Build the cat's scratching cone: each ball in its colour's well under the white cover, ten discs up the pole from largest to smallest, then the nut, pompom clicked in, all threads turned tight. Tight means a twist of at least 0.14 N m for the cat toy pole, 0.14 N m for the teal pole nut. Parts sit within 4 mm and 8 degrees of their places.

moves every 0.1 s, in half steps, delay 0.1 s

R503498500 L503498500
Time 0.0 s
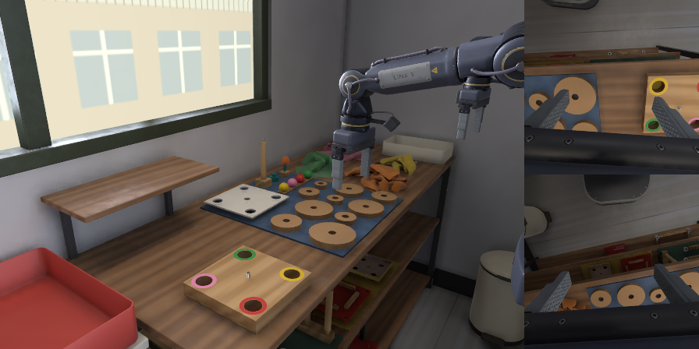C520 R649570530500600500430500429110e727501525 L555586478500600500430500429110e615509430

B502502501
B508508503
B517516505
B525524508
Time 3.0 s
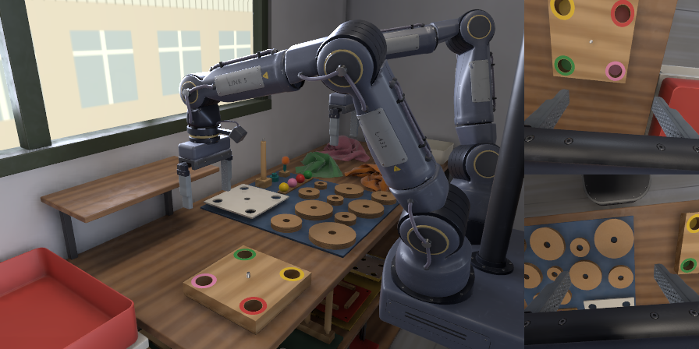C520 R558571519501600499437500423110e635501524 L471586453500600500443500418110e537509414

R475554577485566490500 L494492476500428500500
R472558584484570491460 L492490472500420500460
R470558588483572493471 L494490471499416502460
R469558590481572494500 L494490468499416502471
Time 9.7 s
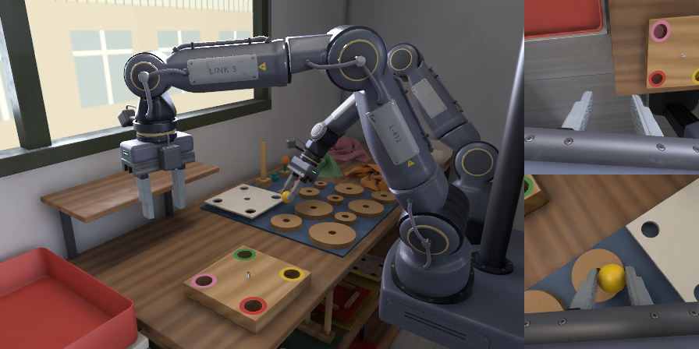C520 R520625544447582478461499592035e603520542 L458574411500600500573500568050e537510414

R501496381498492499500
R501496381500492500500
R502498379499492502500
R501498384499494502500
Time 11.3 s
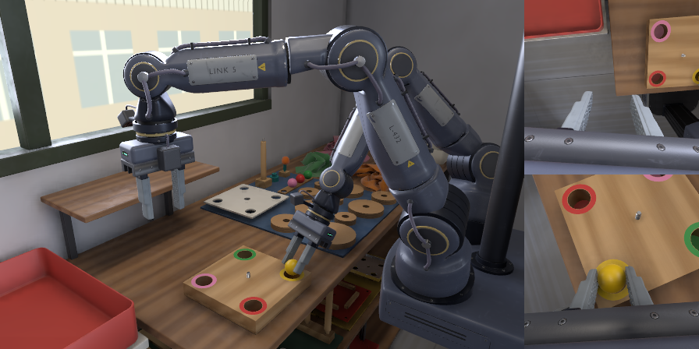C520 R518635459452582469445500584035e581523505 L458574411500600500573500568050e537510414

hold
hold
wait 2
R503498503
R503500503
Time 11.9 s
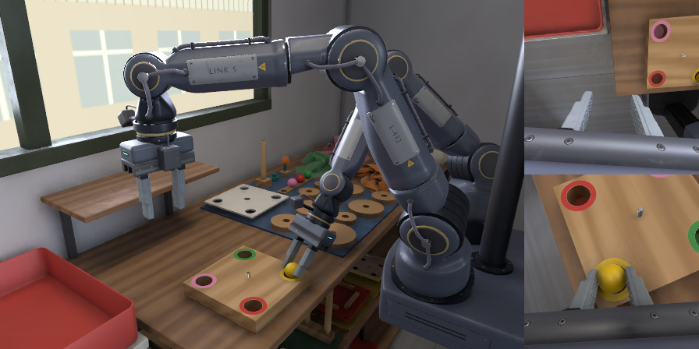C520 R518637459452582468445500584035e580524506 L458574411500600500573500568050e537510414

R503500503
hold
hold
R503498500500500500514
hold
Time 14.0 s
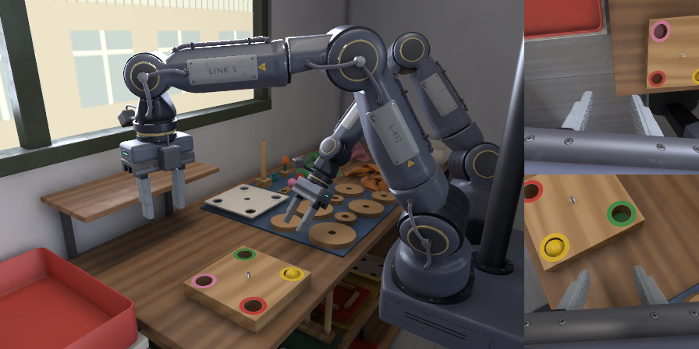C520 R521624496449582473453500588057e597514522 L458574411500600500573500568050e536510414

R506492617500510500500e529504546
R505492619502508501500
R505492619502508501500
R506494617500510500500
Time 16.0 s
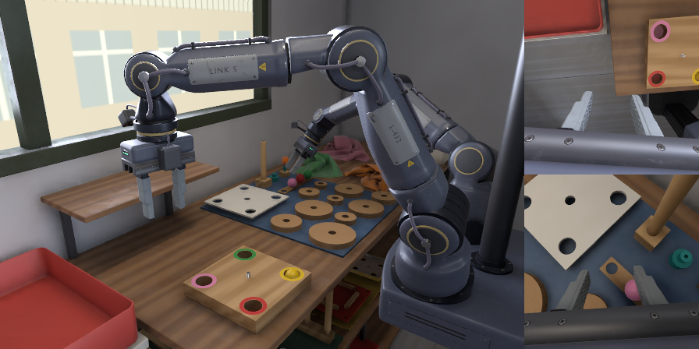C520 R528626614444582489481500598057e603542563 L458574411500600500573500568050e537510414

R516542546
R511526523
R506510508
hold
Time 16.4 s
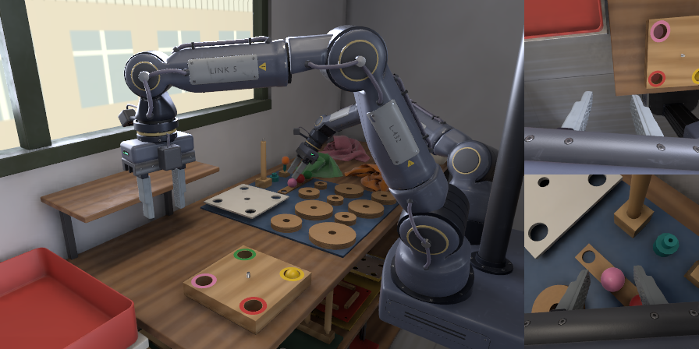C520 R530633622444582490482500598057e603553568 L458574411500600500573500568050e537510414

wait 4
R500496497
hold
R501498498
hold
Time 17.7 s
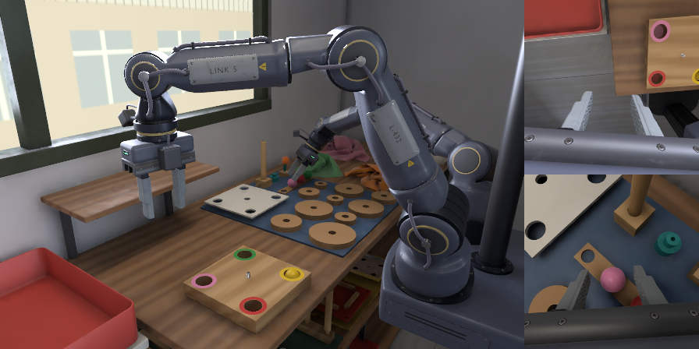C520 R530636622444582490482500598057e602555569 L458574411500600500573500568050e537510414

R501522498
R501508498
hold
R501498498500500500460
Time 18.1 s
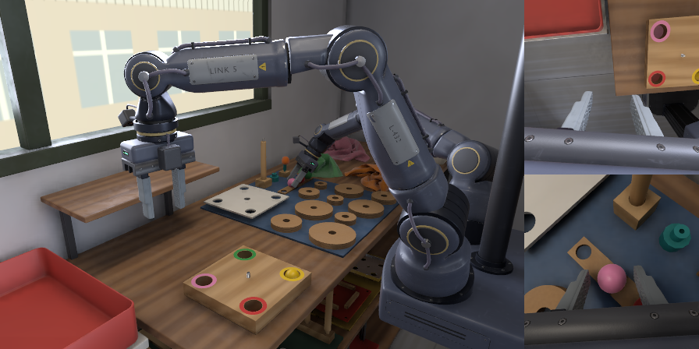C520 R530642622444582490482500598057e602558570 L458574411500600500573500568050e537510414

R501498498500500500460
R501498498500500500460
R503498500500500500460
R503498500500500500462
hold
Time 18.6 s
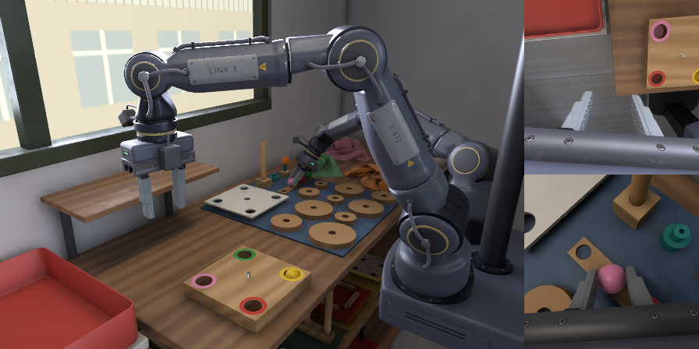C520 R530642622444582490482500598036e602558570 L458574411500600500573500568050e537510414

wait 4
R501482498
R499464492
R491454468500498500500
R480460440500496500500
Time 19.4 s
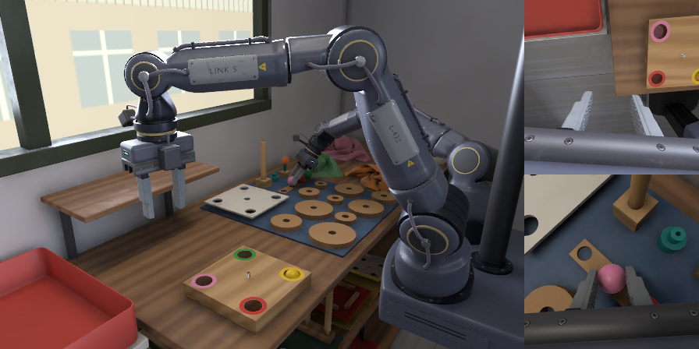C520 R530638622444582490482500598035e602555569 L458574411500600500573500568050e537510414

R469468417500496500500
R463474399499494502500
R462480392500494500500
R462484392500494500500
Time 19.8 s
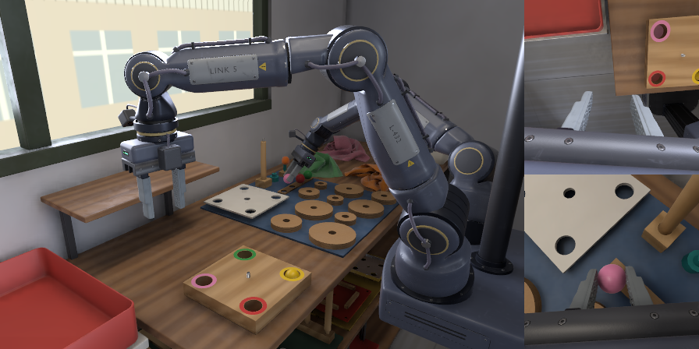C520 R524632607444582488479500598035e601543562 L458574411500600500573500568050e537510414

R460488391498494499500
R462490392498494499500
R460490391500494500500
R463490393500494500500
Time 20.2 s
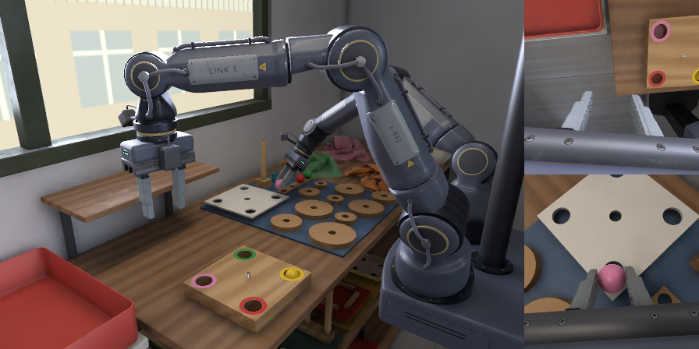C520 R515630584445582486475500597035e598534554 L458574411500600500573500568050e537510414

R462492392499494502500
R460492391499494502500
R460492391500494500500
R462492392500494500500
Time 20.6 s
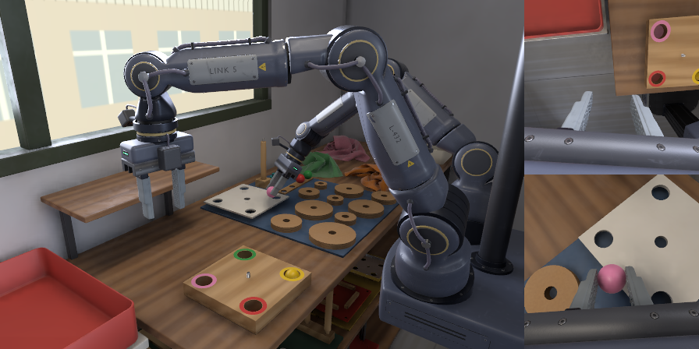C520 R507628562445582483471500596035e593530545 L458574411500600500573500568050e537510414

R461494389500494500500
R465494395500494500500
R462494392500494500500
R460492394499494502500
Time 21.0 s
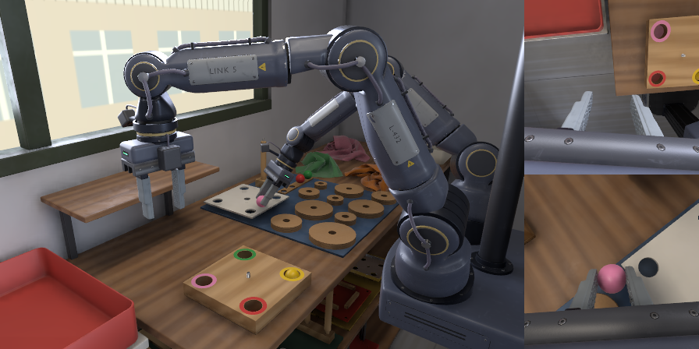C520 R499627540446582481467500594035e587527534 L458574411500600500573500568050e537510414

R462494392499494502500
R462494392502494501500
R463494391502494501500
R463494393500494500500
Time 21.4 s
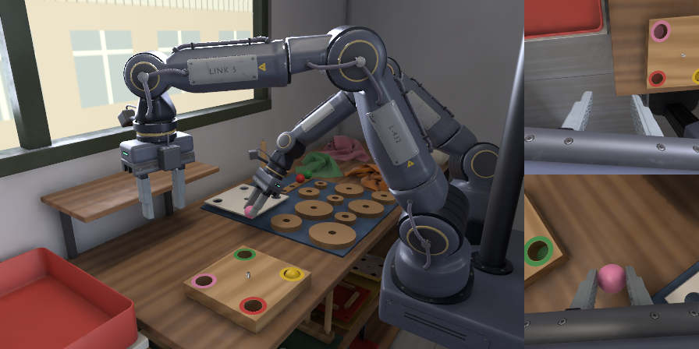C520 R490626518447582479463500593035e581527521 L458574411500600500573500568050e537510414

R462494395
R462496392500494500500
R463498393500494503500
R462498392499494502500
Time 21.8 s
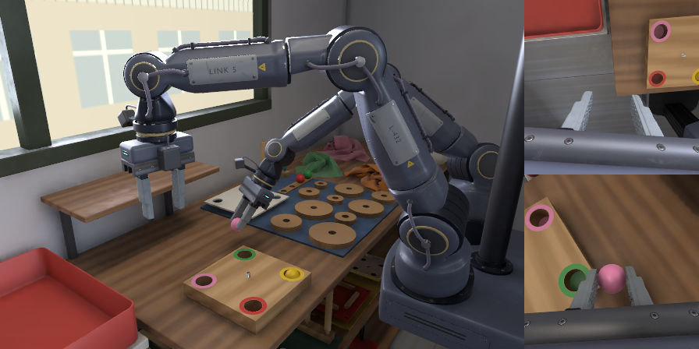C520 R482625496448582477460500592035e575530506 L458574411500600500573500568050e537510414

R462500392499494502500
R460502391500494500500
R462508392500494500500
R465514397502494501500
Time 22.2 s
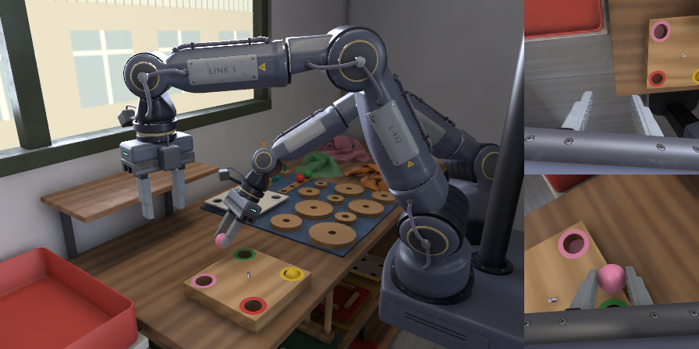C520 R473626474449582475456500590035e570537490 L458574411500600500573500568050e537510414

R470526410500496503500
R475536425499496502500
R484542454
R495538482
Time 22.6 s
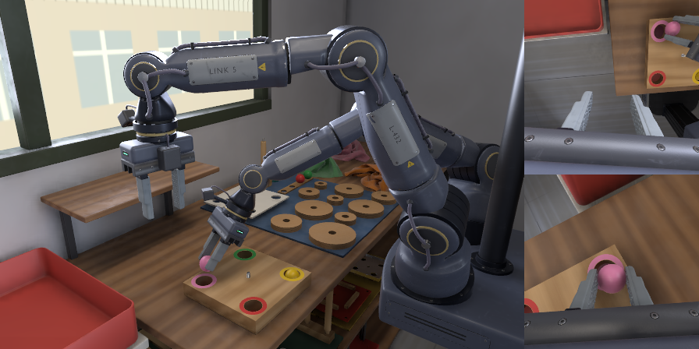C520 R466631455450582473453500588035e566549478 L458574411500600500573500568050e537510414

R501522498
hold
hold
hold
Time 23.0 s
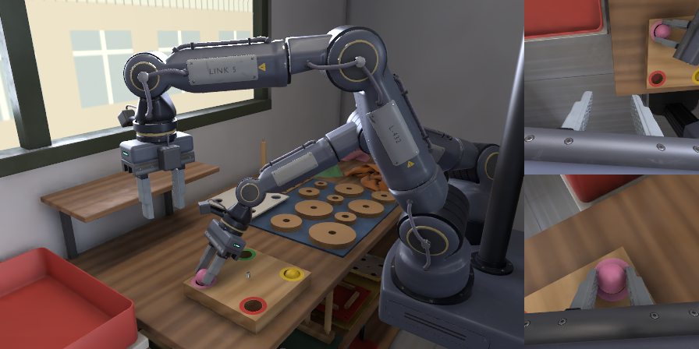C520 R465637453450582473452500588035e565553477 L458574411500600500573500568050e537510414

hold
hold
hold
hold
R503498503500500500514
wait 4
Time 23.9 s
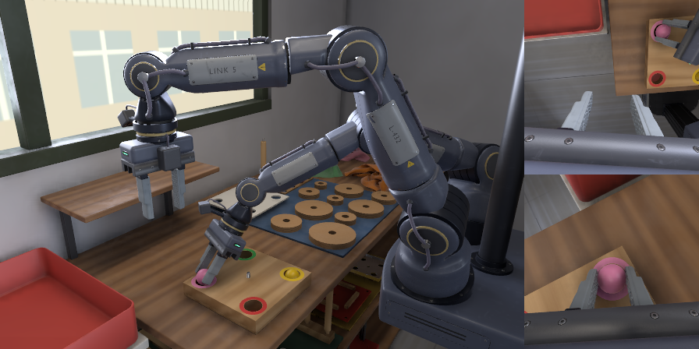C520 R465637453450582473452500588035e565553477 L458574411500600500573500568050e537510414

hold
hold
hold
hold
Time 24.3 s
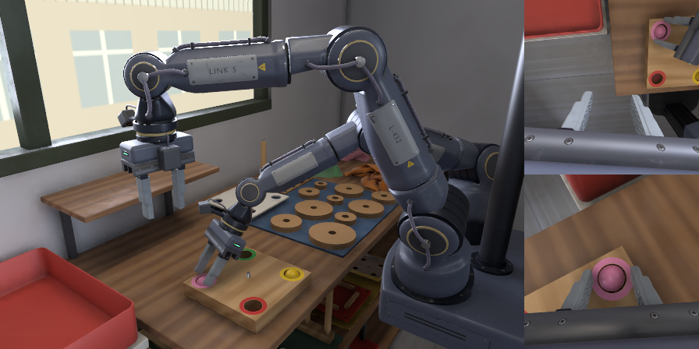C520 R465637453450582473452500588049e565553477 L458574411500600500573500568050e537510414

hold
R504480501
R506462505
R517452526502502501500
R530458553500504500500
R541464581500508500500
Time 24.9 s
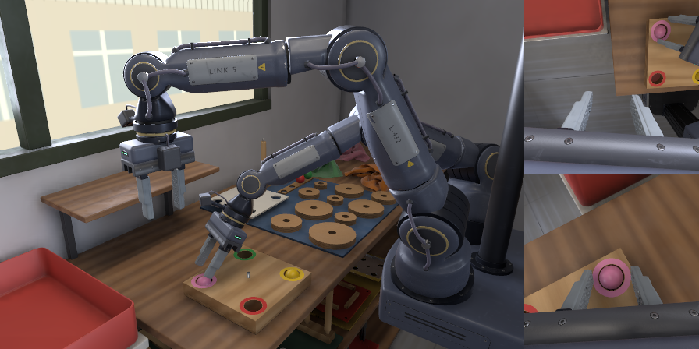C520 R467631455449582473453500588049e567548478 L458574411500600500573500568050e537510414

R545472598500514500500
R547478607500518500500
R546484612500520500500
R546488612500520500500
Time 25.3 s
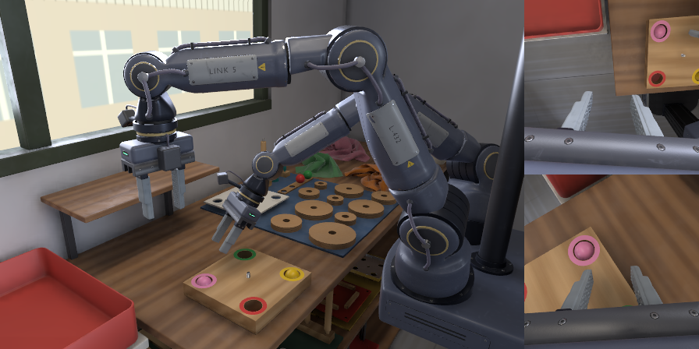C520 R475625474447582478461500592049e572534488 L458574411501600500573500568050e537510414

R544490613501520498500
R546490615501522498500
R544492613500522500500
R545492616500524500500
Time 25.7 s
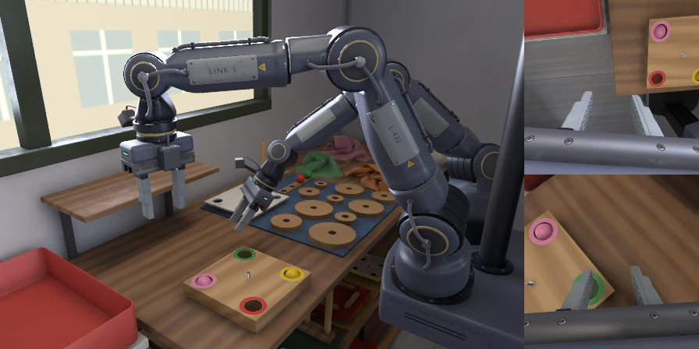C520 R484623497445582486474500597049e578526499 L458574411500600500573500568050e537510414

R544494613500522500500
R546494617500524500500
R545494616500524500500
R545494616501524498500e523488549
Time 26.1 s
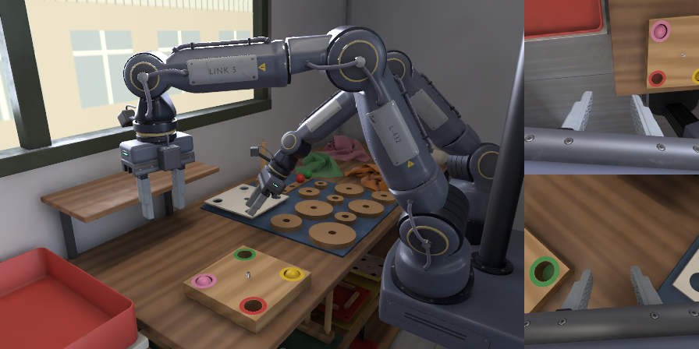C520 R493622520443582494490500600049e583521510 L458574411500600500573500568050e537510414

R544494613501522498500e523492549
R546494617500522500500e523494547
R547496616500524500500e521498543
R546496612500524500500e518500540
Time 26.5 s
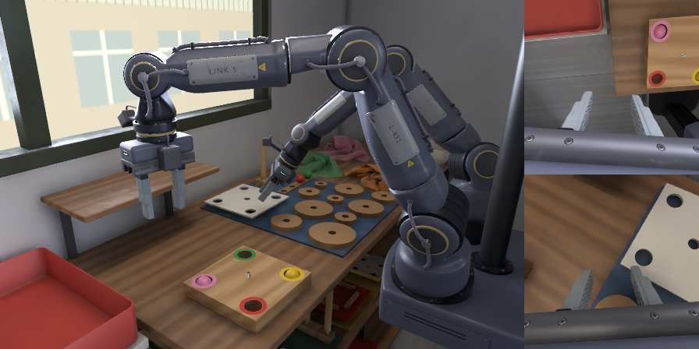C520 R501621544443582504507500600049e588519520 L458574411500600500573500568050e537510414

R544494613500522500500
R544496613500522500500
R546496617500524500500
R546498615500524500500
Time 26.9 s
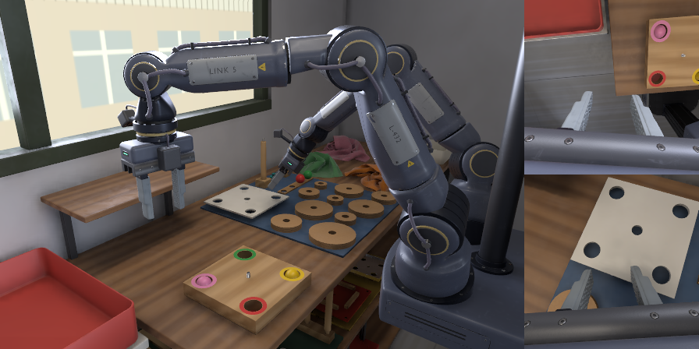C520 R510621567444582513523500597049e593519529 L458574411500600500573500568050e537510414

R547498616500522500500
R547502616502522501500
R549502614502522501500
R547504613500522500500
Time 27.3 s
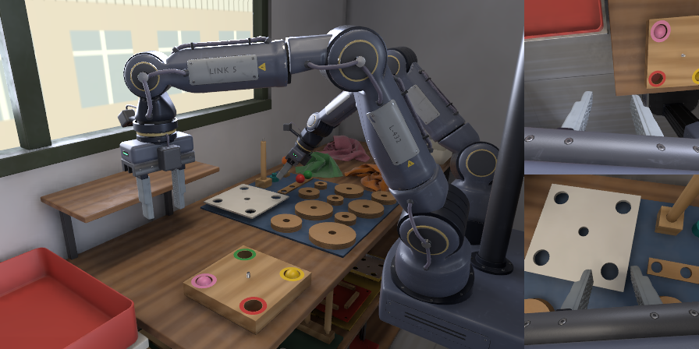C520 R519621590447582522538500592049e595522536 L458574411500600500573500568050e537510414

R549506614500520500500
R547510610500518500500
R548516609500518500500
R546528602502514501500
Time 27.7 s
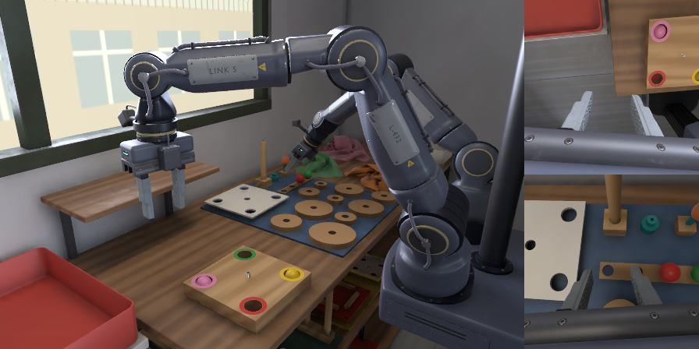C520 R529622613451582529551500586049e595528545 L458574411500600500573500568050e537510414

R544542589502508501500
R539546571
R527540551
R518524529
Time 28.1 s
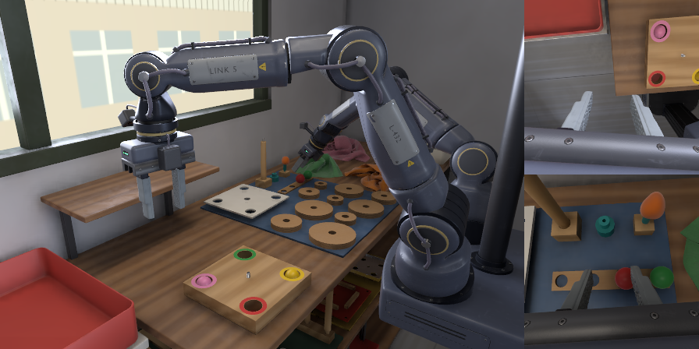C520 R537630632453582532556500583049e597538556 L458574411500600500573500568050e537510414

hold
R503498500
hold
hold
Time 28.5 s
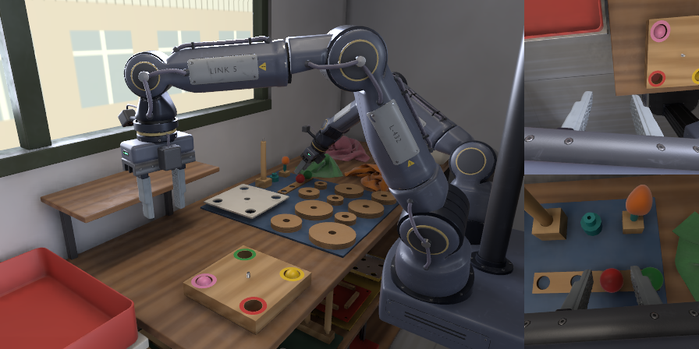C520 R539633636453582532556500583049e598541559 L458574411500600500573500568050e537510414

hold
R500498497
hold
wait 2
R501516498
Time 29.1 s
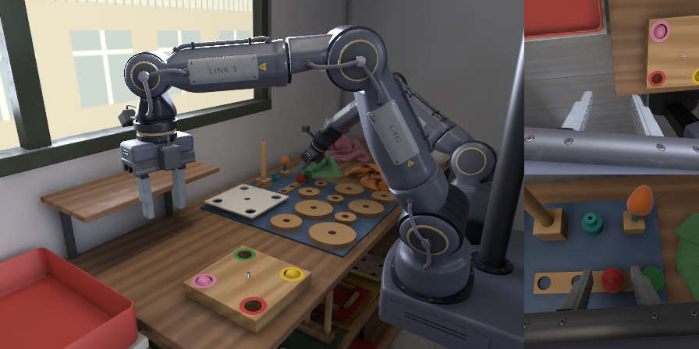C520 R539633635453582532556500583049e598541559 L458574411500600500573500568050e537510414

R501534498
R503544500
R502536501
R503522500
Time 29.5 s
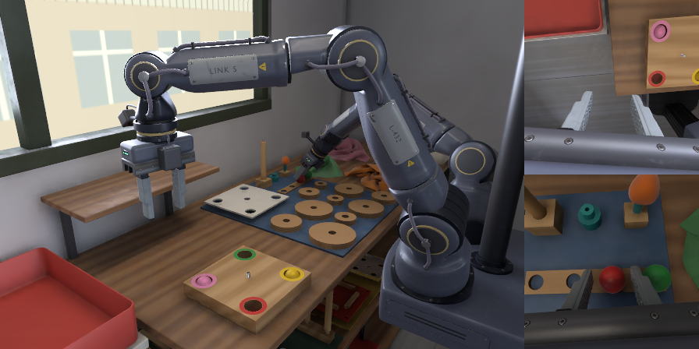C520 R539640635453582532556500583049e597544561 L458574411500600500573500568050e537510414

hold
hold
R501498498500500500460
R501498498500500500460
R501498498500500500460
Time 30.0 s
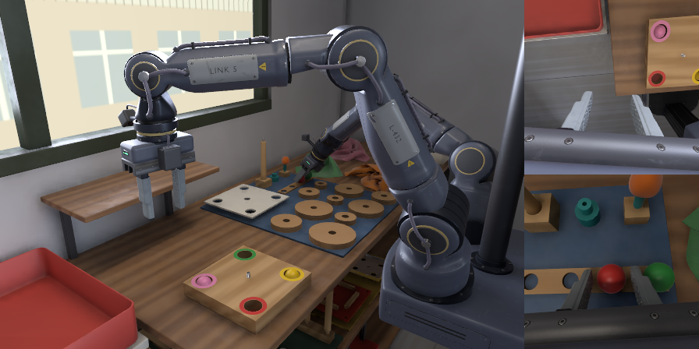C520 R539642635453582532557500582049e597546562 L458574411500600500573500568050e537510414

R501498498500500500460
hold
hold
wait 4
R501480498
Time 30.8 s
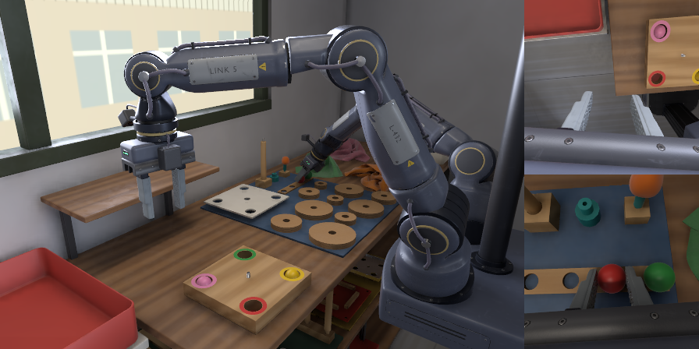C520 R539642635453582532557500583035e597546561 L458574411500600500573500568050e537510414

R501464493
R495456469500494500500
R492462440500488500500
R484462412500484500500
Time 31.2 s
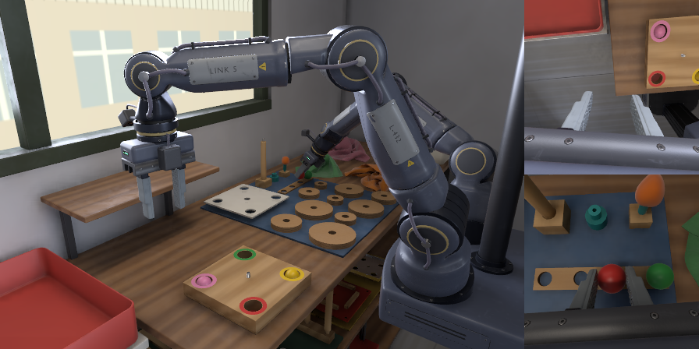C520 R538636631452582531554500584035e598542559 L458574411500600500573500568050e537510414

R482462396500480500500
R480466387500478500500
R481474385498478499500
R478480382498478499500
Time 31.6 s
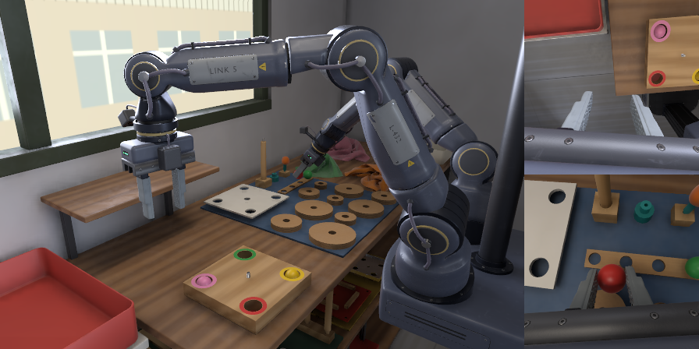C520 R534629610448582525542500591035e602529552 L458574411500600500573500568050e537510414

R476484381500476500500
R476488381500476500500
R477490384500478500500
R475490383498478499500
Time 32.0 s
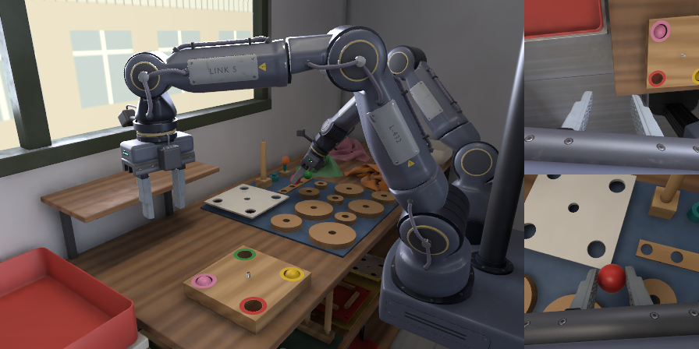C520 R529626586445582516527499596035e604521545 L458574411500600500573500568050e537510414

R478492385498478499500
R478494382499478502500
R478494385499478502500
R476494381499478502500
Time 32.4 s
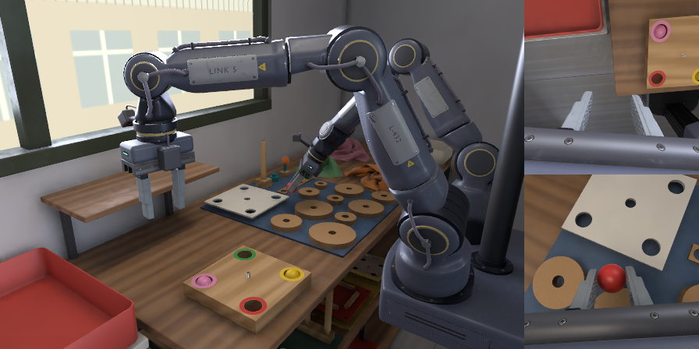C520 R524625562443582507512500599035e604517538 L458574411500600500573500568050e537510414

R477496384500478500500
R476498381500478500500
R478498385500478500500
R477498384500478500500
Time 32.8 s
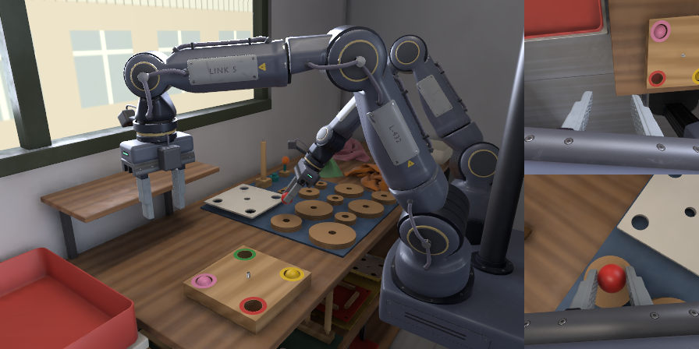C520 R519624539443582498497500600035e601515531 L458574411500600500573500568050e537510414

R478498385500478500500
R478498382499478502500
R478498385499478502500
R478500385500478500500
